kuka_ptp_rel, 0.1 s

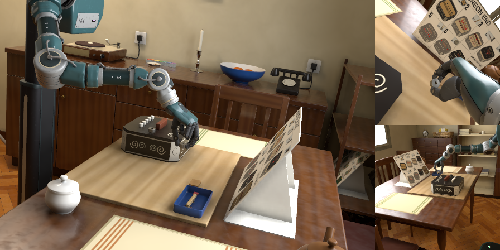R joints 38 34 -46 84 34 -58 22, 630 -151 873, 1 -2 -100, 97 23 0, 17, tips 15 30 124, 24 63 126, 7 62 125, -9 41 57, -21 41 52. Torso joints 788. Base. Camera 1114 -1374 1321, -35 89 -28, 91 40 13

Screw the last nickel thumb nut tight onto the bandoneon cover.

PTP_REL {A1 1.46, A2 1.11, A3 -0.54, A4 1.26, A5 6.22, A6 -0.27, A7 -7.47}
GRIP(2.4)
SET_thumb({thumb_x 0.5, thumb_y 1.5, thumb_z -1.0})
SET_index({index_x -0.4, index_y -1.2, index_z -0.4})
SET_middle({middle_x -0.4, middle_y -1.0, middle_z -0.6})
SET_little({little_x -0.3, little_y 1.0, little_z -1.0})
